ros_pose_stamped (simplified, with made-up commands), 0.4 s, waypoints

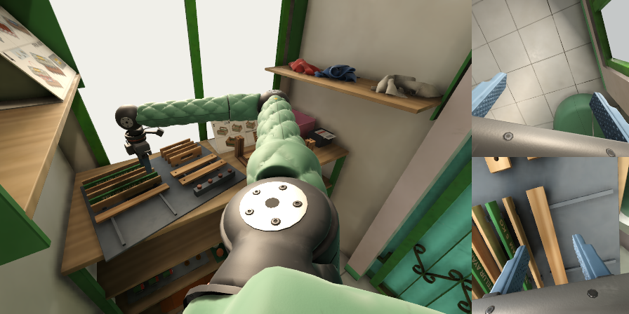R 625 -572 185, 0 0 -100, -86 52 0, 58. L 457 466 51, 6 17 -98, 25 -96 -15, 110. Base. Head -72 34. Camera 85 -85 662, 26 -79 -56, -95 -31 0
right_pose: {position: {x: 0.6255, y: -0.5721, z: 0.1854}, orientation: {x: 0.492, y: -0.871, z: 0.000, w: 0.001}}
right_gripper: {position: 0.0579}
left_pose: {position: {x: 0.4572, y: 0.4660, z: 0.0507}, orientation: {x: -0.989, y: -0.121, z: -0.039, w: 0.079}}
left_gripper: {position: 0.1100}
base: {forward: 0.0000, left: 0.0000, turn_left: 0.000}
head: {pan: -1.252, tilt: 0.596}

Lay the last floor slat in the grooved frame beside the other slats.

right_pose: {position: {x: 0.6789, y: -0.5141, z: 0.1510}, orientation: {x: 0.500, y: -0.866, z: -0.001, w: 0.002}}
left_pose: {position: {x: 0.4573, y: 0.4665, z: 0.0505}, orientation: {x: -0.989, y: -0.121, z: -0.040, w: 0.079}}
